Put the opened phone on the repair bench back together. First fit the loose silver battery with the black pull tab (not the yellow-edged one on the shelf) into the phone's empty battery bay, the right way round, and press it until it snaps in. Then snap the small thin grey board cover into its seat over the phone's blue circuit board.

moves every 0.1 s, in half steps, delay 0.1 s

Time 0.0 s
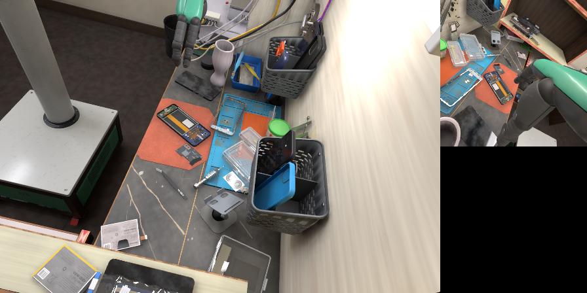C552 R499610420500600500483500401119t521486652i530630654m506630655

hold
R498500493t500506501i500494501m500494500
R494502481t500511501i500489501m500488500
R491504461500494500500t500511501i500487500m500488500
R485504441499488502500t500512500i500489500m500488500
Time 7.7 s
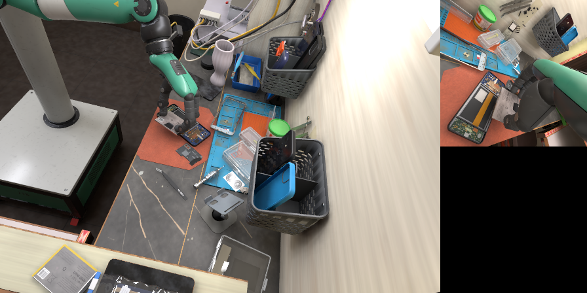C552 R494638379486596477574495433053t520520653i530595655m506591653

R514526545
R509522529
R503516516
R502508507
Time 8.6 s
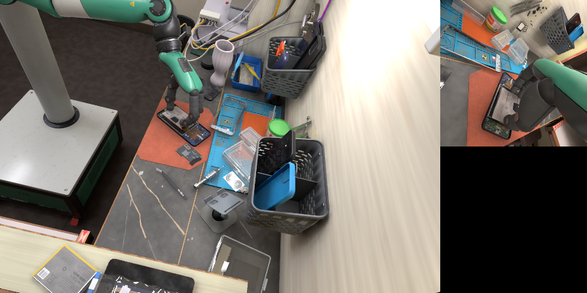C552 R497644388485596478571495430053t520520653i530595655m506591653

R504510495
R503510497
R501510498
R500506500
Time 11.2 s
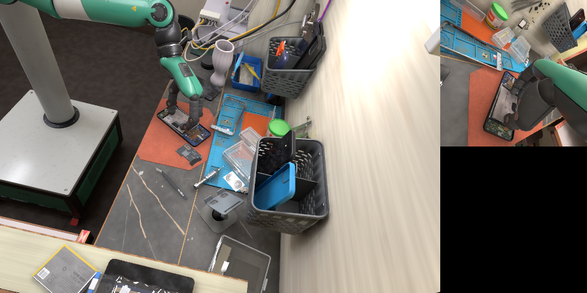C552 R498646387485597479571496429047t521523653i529590655m506590655

R497520501t502513498m500496499
R496520501t502509499i501497500m500499500
R496520499t503505500i501501501m500502501
R494520498t503503500i501503500
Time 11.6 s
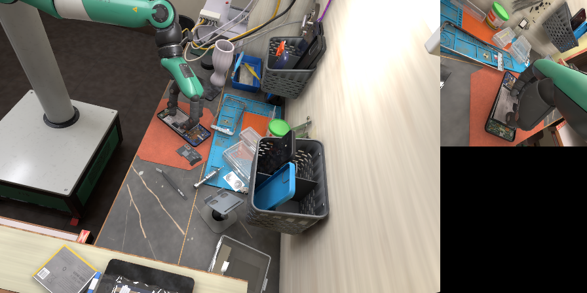C552 R498647388485597479571496429038t519527653i529584654m506587654

Rt503502500i501504500m500502500
Rt503501500i501504501m500502500
R494516498i500504501
R494496498t503499500i500506501m500502500
R495472496501498498500t503495501i500509501m500505500
R502452477509496486500t501493501i500508501m500506501
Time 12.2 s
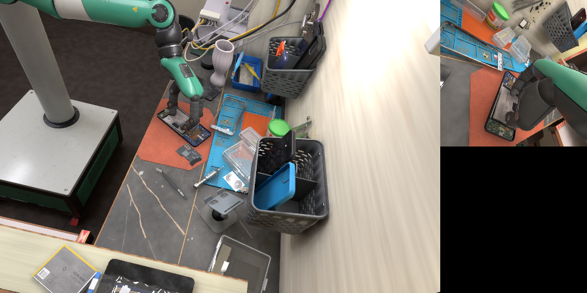C552 R497647388484597479571496429040t521528652i530587654m506590654

R505448455522492474500
R508466431534488463500m500503500
R511482415541488457500
R512498413540488459500t500499500
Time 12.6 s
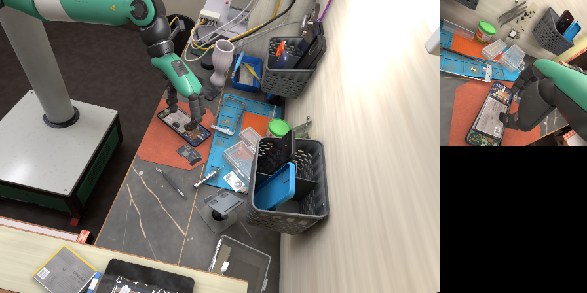C552 R500638379502600495574495433054t522521653i530595655m506595655

R511508421537488462500
R510516436532492469500
R508520448523496476500
R507520464514498486500
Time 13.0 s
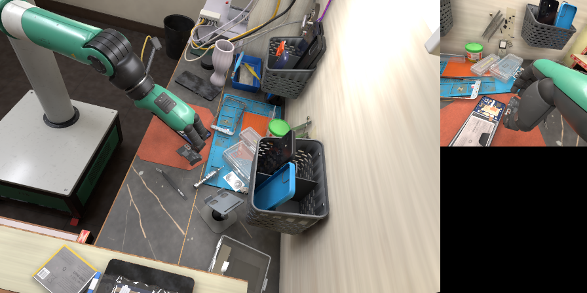C552 R504639364527593524578494438055t522520653i530595655m506596654

R503516480
R501508490501500496500
R499504497501500498500
hold
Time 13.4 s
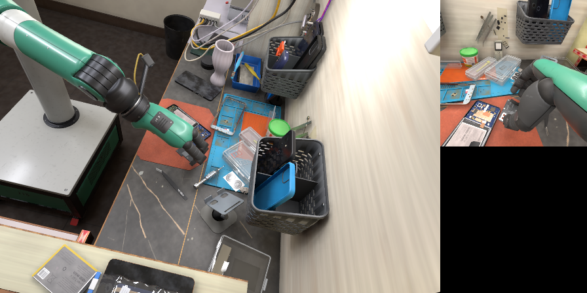C552 R505642359532590530578492438055t522520653i530595655m506596654

hold
R500512500
R501522503
R501524503
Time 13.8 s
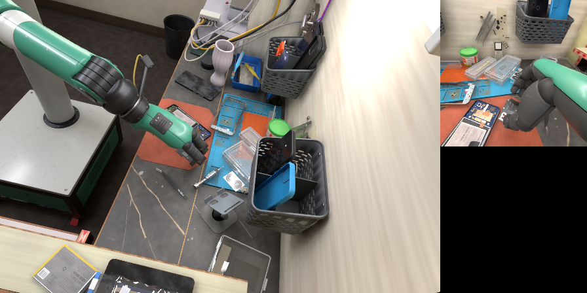C552 R505643359533590530578492438055t522520653i530595655m506596654

R500522500
R500516500
R500512500
R500506500
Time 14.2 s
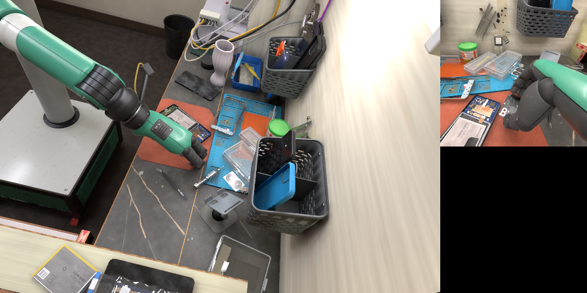C552 R505648359532590530578493438055t522520653i530595655m506596654

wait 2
R500502500t500506500i500494500m500495501
R500500500t500511500i500489500m500489501
Rt500504500i500498500m500499500
Rt500508499i500495499m500497499
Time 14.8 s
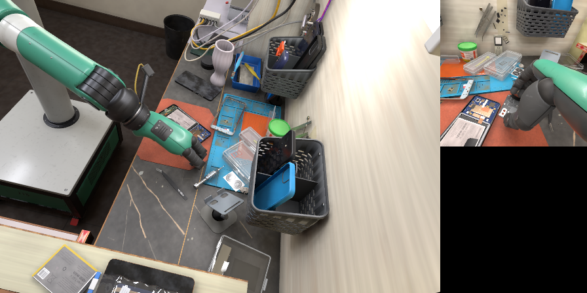C552 R505648359533590530578492438045t522525653i530590655m506592655

R497502501t500513497i500494498m500496498
Ri500492498
R500500500m500494499
Rt500511498
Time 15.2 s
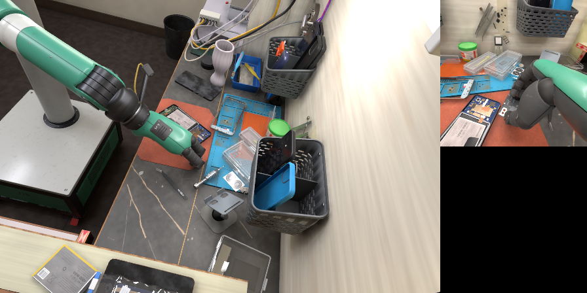C552 R505648359533590530578492438039t522529653i530582653m506594655

hold
hold
R500490500
R500480500500502500500
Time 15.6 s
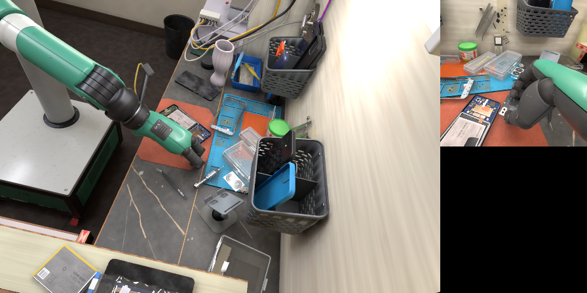C552 R505647359533590530578492438038t523530653i530581653m506595656

R501470504500514500500
R502468511501528503500
R502474518499542502500
R505484521500552500500
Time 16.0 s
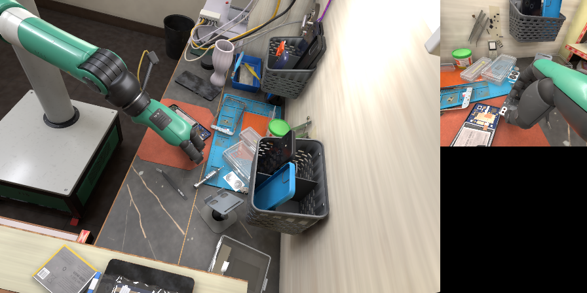C552 R506641360536590525568493427037t523530653i530581653m506595656

R506490525500556500500
R505492527498558499500
R506496530498562499500
R510498531499566502500
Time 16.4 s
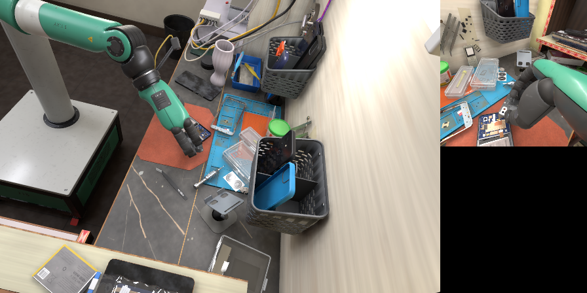C552 R507640366544589505526493404037t523530653i530581653m506595656

R512500532499570502500
R511500534497572501500
R511500534497568501500
R513500530499562502500
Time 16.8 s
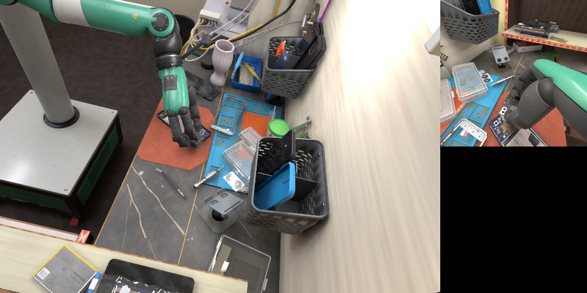C552 R508640372542589482474493404037t523530653i530581653m506595656

R512502526501554503500
R510504525501542503500
R505508521501528503500
R503510516
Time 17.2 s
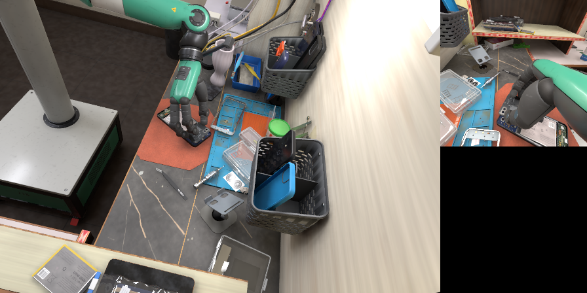C552 R510641376534589470446493416037t523530653i530581653m506595656

R501508509501504503500
R501504504
hold
hold
